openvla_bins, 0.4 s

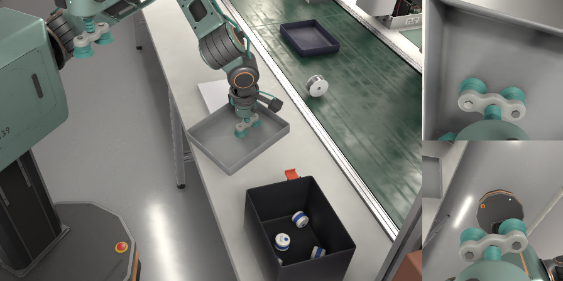R -185 -150 663, 1 74 67, -49 59 -64, 40. L 93 -33 1066, 13 65 75, -78 54 -33, 0. Camera 830, 0 -74 -67

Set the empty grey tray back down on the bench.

128 128 128 128 128 128 255 123 169 186 111 103 130 0
